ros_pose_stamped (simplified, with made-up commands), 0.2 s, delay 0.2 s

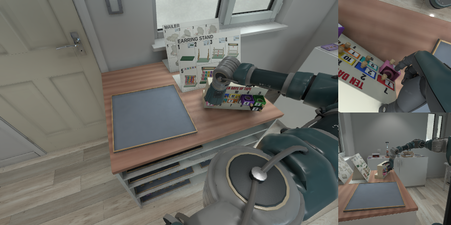R 289 -625 949, 50 -69 -53, -31 43 -85, 53, tips 15 0 125, 15 92 126, 7 44 73, -10 40 65, -21 39 58. Base. Head -50 48. Camera 101 -67 1419, 43 -51 -74, -77 -64 0
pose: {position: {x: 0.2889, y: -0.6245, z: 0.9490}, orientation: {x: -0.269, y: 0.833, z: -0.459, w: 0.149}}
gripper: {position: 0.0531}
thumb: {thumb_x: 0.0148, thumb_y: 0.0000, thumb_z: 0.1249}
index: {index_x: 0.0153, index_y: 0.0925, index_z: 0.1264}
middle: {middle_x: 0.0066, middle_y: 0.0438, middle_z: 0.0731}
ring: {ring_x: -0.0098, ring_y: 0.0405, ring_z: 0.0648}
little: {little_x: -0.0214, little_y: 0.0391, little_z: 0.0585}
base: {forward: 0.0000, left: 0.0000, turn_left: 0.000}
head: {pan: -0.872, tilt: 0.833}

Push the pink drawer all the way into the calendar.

pose: {position: {x: 0.2895, y: -0.6257, z: 0.9544}, orientation: {x: -0.273, y: 0.848, z: -0.433, w: 0.141}}
gripper: {position: 0.0613}
thumb: {thumb_x: 0.0149, thumb_y: -0.0047, thumb_z: 0.1238}
index: {index_x: 0.0152, index_y: 0.0984, index_z: 0.1254}
middle: {middle_x: 0.0066, middle_y: 0.0438, middle_z: 0.0748}
ring: {ring_x: -0.0098, ring_y: 0.0404, ring_z: 0.0663}
little: {little_x: -0.0214, little_y: 0.0391, little_z: 0.0600}
base: {forward: -0.0001, left: -0.0001, turn_left: 0.000}
